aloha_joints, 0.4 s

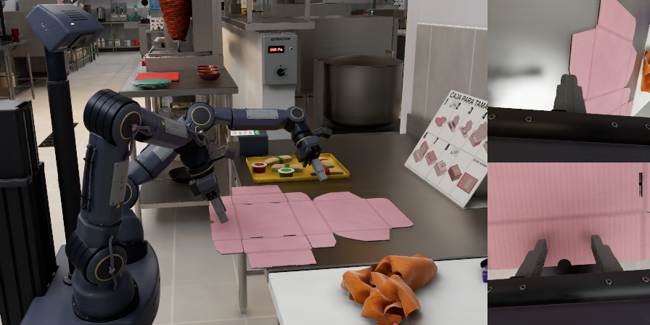R joints -35 15 17 114 -40 59 70, 359 -10 831, 37 0 -93, 1 -100 0, 60. L joints 12 49 7 42 20 75 -7, 685 214 840, 28 -67 -69, 1 -72 70, 0. Torso joints 277. Base. Camera 293 -1348 1366, 9 95 -28, 99 -10 -2
[0.214, 0.862, 0.130, 0.737, 0.351, 1.314, -0.121, 0.00, -0.603, 0.265, 0.305, 1.990, -0.703, 1.038, 1.229, 0.54, 0.277, 0.000, 0.000, 0.000]

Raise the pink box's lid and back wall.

[0.213, 0.862, 0.130, 0.736, 0.351, 1.314, -0.120, 0.00, -0.588, 0.284, 0.315, 2.008, -0.727, 1.012, 1.256, 0.54, 0.277, 0.000, 0.000, 0.000]
